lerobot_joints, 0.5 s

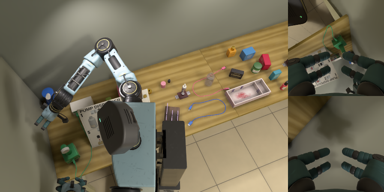R joints 89 67 -101 123 48 -42 2, 539 -172 291, 67 33 -67, 9 85 51, 24, tips 19 -20 109, 19 20 109, -19 20 109, -19 -20 109. L joints 47 69 -76 136 -119 42 61, 368 87 201, 26 -59 -76, 95 0 32, 24, tips 19 20 109, 19 -20 109, -19 -20 109, -19 20 109. Torso joints 813. Base. Camera -25 280 1472, 4 -46 -89, -100 -2 -3
{"right_j1.pos": 88.7, "right_j2.pos": 67.3, "right_j3.pos": -100.7, "right_j4.pos": 123.4, "right_j5.pos": 48.0, "right_j6.pos": -42.0, "right_j7.pos": 2.4, "right_grip.pos": 21, "right_thumb_x.pos": 18.6, "right_thumb_y.pos": -19.8, "right_thumb_z.pos": 109.4, "right_index_x.pos": 18.6, "right_index_y.pos": 20.1, "right_index_z.pos": 109.1, "right_middle_x.pos": -18.6, "right_middle_y.pos": 19.7, "right_middle_z.pos": 109.3, "right_ring_x.pos": -18.6, "right_ring_y.pos": -20.0, "right_ring_z.pos": 109.3, "left_j1.pos": 47.4, "left_j2.pos": 69.0, "left_j3.pos": -75.7, "left_j4.pos": 135.6, "left_j5.pos": -119.4, "left_j6.pos": 42.4, "left_j7.pos": 60.6, "left_grip.pos": 21, "left_thumb_x.pos": 18.6, "left_thumb_y.pos": 20.4, "left_thumb_z.pos": 109.1, "left_index_x.pos": 18.6, "left_index_y.pos": -19.7, "left_index_z.pos": 109.3, "left_middle_x.pos": -18.6, "left_middle_y.pos": -19.9, "left_middle_z.pos": 109.2, "left_ring_x.pos": -18.6, "left_ring_y.pos": 19.9, "left_ring_z.pos": 109.2, "t1.pos": 813.1, "forward.pos": 0.0, "left.pos": 0.0, "turn_left.pos": 0.0}

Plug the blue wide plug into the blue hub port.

{"right_j1.pos": 88.7, "right_j2.pos": 67.6, "right_j3.pos": -100.6, "right_j4.pos": 123.8, "right_j5.pos": 47.9, "right_j6.pos": -42.0, "right_j7.pos": 2.5, "right_grip.pos": 21, "right_thumb_x.pos": 18.6, "right_thumb_y.pos": -19.8, "right_thumb_z.pos": 109.4, "right_index_x.pos": 18.6, "right_index_y.pos": 20.1, "right_index_z.pos": 109.0, "right_middle_x.pos": -18.6, "right_middle_y.pos": 19.8, "right_middle_z.pos": 109.2, "right_ring_x.pos": -18.6, "right_ring_y.pos": -20.1, "right_ring_z.pos": 109.2, "left_j1.pos": 47.3, "left_j2.pos": 68.9, "left_j3.pos": -75.7, "left_j4.pos": 135.9, "left_j5.pos": -119.9, "left_j6.pos": 42.6, "left_j7.pos": 61.1, "left_grip.pos": 21, "left_thumb_x.pos": 18.6, "left_thumb_y.pos": 20.3, "left_thumb_z.pos": 109.2, "left_index_x.pos": 18.6, "left_index_y.pos": -19.6, "left_index_z.pos": 109.4, "left_middle_x.pos": -18.6, "left_middle_y.pos": -19.6, "left_middle_z.pos": 108.6, "left_ring_x.pos": -18.6, "left_ring_y.pos": 20.2, "left_ring_z.pos": 109.3, "t1.pos": 813.1, "forward.pos": -12.4, "left.pos": -6.7, "turn_left.pos": -3.5}
